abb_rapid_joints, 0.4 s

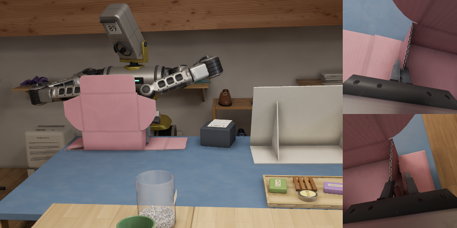R joints 83 37 -82 120 -123 91 -102, 460 -102 31, 50 1 -86, 4 -100 1, 29. L joints 111 39 -115 121 -110 69 -91, 455 132 20, 46 1 -89, 3 -100 0, 2. Torso joints 276. Base. Camera 2056 504 537, -96 -16 -24, -15 99 -4
T_ROB_R: MoveAbsJ [82.8,37.0,-82.0,119.8,-123.0,90.7,-102.0], vmax, fine, tool0;
T_ROB_R: g_MoveTo 29.2;
T_ROB_L: MoveAbsJ [111.0,38.7,-114.8,121.0,-110.4,69.3,-90.9], vmax, fine, tool0;
T_ROB_L: g_MoveTo 2.4;
Set_torso [276.5];
Set_base [0.0,0.0,0.0];

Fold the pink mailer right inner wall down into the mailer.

T_ROB_R: MoveAbsJ [82.9,37.9,-81.6,119.7,-121.9,90.2,-102.9], vmax, fine, tool0;
T_ROB_R: g_MoveTo 12.3;
T_ROB_L: MoveAbsJ [110.3,38.7,-115.4,121.0,-111.1,68.9,-90.8], vmax, fine, tool0;
T_ROB_L: g_MoveTo 0.0;
Set_torso [275.5];
Set_base [0.1,0.0,0.0];
